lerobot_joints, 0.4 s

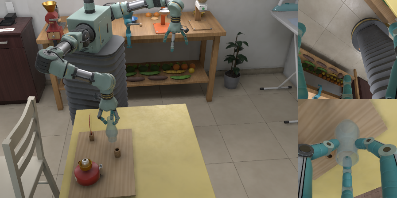R joints 8 98 -28 111 -112 80 139, 321 -528 153, 1 1 -100, 80 60 1, 33, tips 0 -24 146, 21 12 146, -22 12 146. L joints 105 21 -92 83 -115 116 -66, 537 82 336, 0 0 -100, 0 -100 0, 142, tips 0 82 147, 71 -41 147, -71 -41 147. Torso joints 428. Base. Camera 822 -1618 1107, -21 79 -57, 97 25 -1
{"right_j1.pos": 7.7, "right_j2.pos": 98.5, "right_j3.pos": -28.1, "right_j4.pos": 111.3, "right_j5.pos": -111.9, "right_j6.pos": 79.7, "right_j7.pos": 139.1, "right_grip.pos": 23, "right_thumb_x.pos": 0.0, "right_thumb_y.pos": -24.3, "right_thumb_z.pos": 145.9, "right_index_x.pos": 20.9, "right_index_y.pos": 11.6, "right_index_z.pos": 146.3, "right_middle_x.pos": -21.5, "right_middle_y.pos": 11.9, "right_middle_z.pos": 146.0, "left_j1.pos": 105.2, "left_j2.pos": 20.7, "left_j3.pos": -92.2, "left_j4.pos": 83.3, "left_j5.pos": -115.2, "left_j6.pos": 116.3, "left_j7.pos": -66.0, "left_grip.pos": 100, "left_thumb_x.pos": 0.0, "left_thumb_y.pos": 82.0, "left_thumb_z.pos": 146.6, "left_index_x.pos": 71.1, "left_index_y.pos": -41.0, "left_index_z.pos": 146.5, "left_middle_x.pos": -71.1, "left_middle_y.pos": -41.0, "left_middle_z.pos": 146.5, "t1.pos": 428.1, "forward.pos": 0.0, "left.pos": 0.0, "turn_left.pos": 0.0}

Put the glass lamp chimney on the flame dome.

{"right_j1.pos": 12.4, "right_j2.pos": 106.5, "right_j3.pos": -31.5, "right_j4.pos": 102.4, "right_j5.pos": -100.1, "right_j6.pos": 80.9, "right_j7.pos": 123.7, "right_grip.pos": 12, "right_thumb_x.pos": 0.0, "right_thumb_y.pos": -12.3, "right_thumb_z.pos": 140.8, "right_index_x.pos": 4.9, "right_index_y.pos": 3.6, "right_index_z.pos": 138.3, "right_middle_x.pos": -6.5, "right_middle_y.pos": 3.9, "right_middle_z.pos": 139.0, "left_j1.pos": 105.2, "left_j2.pos": 20.6, "left_j3.pos": -92.2, "left_j4.pos": 83.2, "left_j5.pos": -115.2, "left_j6.pos": 116.4, "left_j7.pos": -65.9, "left_grip.pos": 100, "left_thumb_x.pos": 0.0, "left_thumb_y.pos": 82.0, "left_thumb_z.pos": 146.6, "left_index_x.pos": 71.1, "left_index_y.pos": -41.0, "left_index_z.pos": 146.5, "left_middle_x.pos": -71.1, "left_middle_y.pos": -41.0, "left_middle_z.pos": 146.5, "t1.pos": 428.2, "forward.pos": 0.0, "left.pos": 0.0, "turn_left.pos": 0.0}
